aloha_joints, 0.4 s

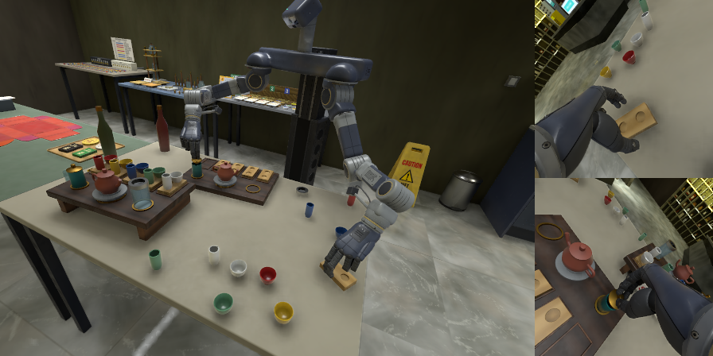R joints 61 69 -86 102 74 -61 -7, 488 -173 124, 0 0 -100, 71 71 0, 3, tips 15 38 124, 23 57 125, 6 55 125, -10 43 56, -22 42 51. L joints 59 47 -27 57 50 -78 -54, 527 509 42, 0 -1 -100, -95 31 0, 74, tips 15 -2 125, 24 -91 126, 6 -91 125, -10 -40 66, -22 -39 59. Torso joints 574. Base. Camera 1042 604 560, -70 -51 -49, -62 78 9
[1.023, 0.827, -0.469, 0.989, 0.871, -1.363, -0.951, 0.77, 0.015, -0.002, 0.125, 0.024, -0.091, 0.126, 0.006, -0.091, 0.125, -0.010, -0.040, 0.066, -0.022, -0.039, 0.059, 1.073, 1.196, -1.505, 1.786, 1.289, -1.063, -0.128, 0.03, 0.015, 0.038, 0.124, 0.023, 0.057, 0.125, 0.006, 0.055, 0.125, -0.010, 0.043, 0.056, -0.022, 0.042, 0.051, 0.574, 0.000, 0.000, 0.000]

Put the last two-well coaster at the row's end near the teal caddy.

[1.023, 0.812, -0.468, 0.985, 0.870, -1.343, -0.966, 0.66, 0.015, -0.010, 0.125, 0.024, -0.084, 0.126, 0.006, -0.083, 0.125, -0.010, -0.040, 0.066, -0.021, -0.039, 0.059, 1.091, 1.179, -1.506, 1.782, 1.302, -1.052, -0.154, 0.00, 0.016, 0.051, 0.120, 0.022, 0.050, 0.123, 0.006, 0.049, 0.122, -0.010, 0.043, 0.056, -0.021, 0.041, 0.051, 0.574, 0.000, 0.000, 0.000]
